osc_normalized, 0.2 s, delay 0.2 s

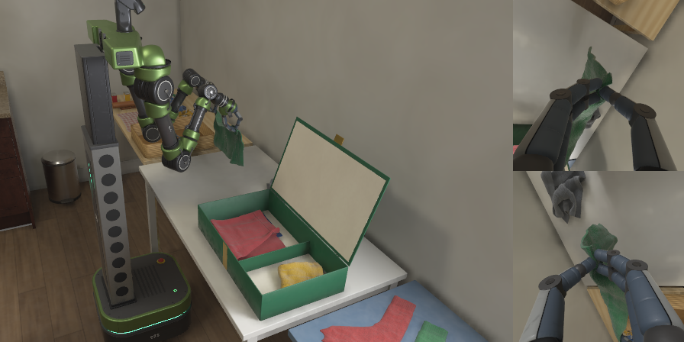R 505 -69 325, 28 -1 -96, -94 19 -28, 0, tips 0 -11 144, 12 2 145, -12 2 145. L 507 198 326, 28 0 -96, 91 33 26, 0, tips 0 10 144, 12 -3 147, -12 -3 146. Base. Camera -358 -1929 1185, 42 78 -47, 89 -45 5

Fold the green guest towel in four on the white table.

[-0.088, -0.018, -0.038, -0.002, 0.041, -0.022, 1.00, 0.000, 0.000, 0.000, 0.000, 0.000, 0.000, 0.000, 0.000, 0.000, -0.085, 0.011, -0.037, 0.001, 0.042, 0.001, 1.00, 0.000, 0.000, 0.000, 0.000, 0.000, 0.000, 0.000, 0.000, 0.000, 0.000, 0.000, 0.000]
